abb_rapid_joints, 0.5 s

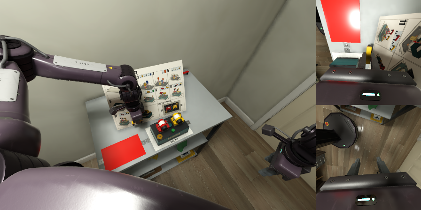R joints 115 77 -121 131 -82 0 79, 342 -301 192, 0 0 -100, 90 -44 0, 50. L joints 95 49 -121 107 -63 -4 96, 431 232 84, 0 -1 -100, 76 65 0, 13. Torso joints 840. Base. Head 17 53. Camera 125 23 692, 57 18 -80, 30 -95 0
T_ROB_R: MoveAbsJ [115.1,77.0,-120.6,131.0,-81.7,0.2,78.7], vmax, fine, tool0;
T_ROB_R: g_MoveTo 50.1;
T_ROB_L: MoveAbsJ [95.3,49.1,-121.1,106.8,-62.6,-4.3,96.1], vmax, fine, tool0;
T_ROB_L: g_MoveTo 12.7;
Set_torso [839.6];
Set_base [0.0,0.0,0.0];
Set_head [17.4,53.2];

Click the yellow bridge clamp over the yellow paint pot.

T_ROB_R: MoveAbsJ [114.9,77.0,-120.7,130.9,-81.5,-0.1,78.6], vmax, fine, tool0;
T_ROB_L: MoveAbsJ [101.7,35.6,-113.1,105.1,-71.7,5.1,109.8], vmax, fine, tool0;
T_ROB_L: g_MoveTo 0.0;
Set_torso [841.1];
Set_base [-0.1,0.1,0.0];
